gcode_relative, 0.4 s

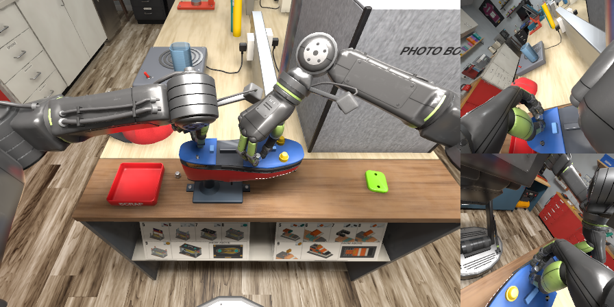R 417 -62 1005, -2 3 -100, -50 87 4, 10, tips 16 34 124, 25 60 126, 6 59 125, -10 42 56, -22 41 51. L 468 73 1006, 3 1 -100, -94 -34 -3, 11, tips 14 -33 124, 24 -58 125, 6 -59 125, -10 -42 56, -22 -42 51. Base. Head 0 50. Camera 101 -1 1392, 64 0 -77, 0 -100 0

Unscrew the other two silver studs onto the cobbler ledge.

T1 G91 G1 X-0.7 Y0.3 Z0.2 A0.3 B0.0 C0.1 S0.0
T1 M100 (thumb) 0.2 -3.3 1.4
T1 M100 (index) 0.3 2.0 0.9
T1 M100 (middle) -0.1 1.2 1.1
T2 G91 G1 X-0.6 Y-0.2 Z0.0 A0.0 B0.0 C0.0 S0.0
T2 M100 (thumb) -0.9 2.7 0.9
T2 M100 (index) 0.3 -1.6 0.8
T2 M100 (middle) 0.2 -1.8 0.8
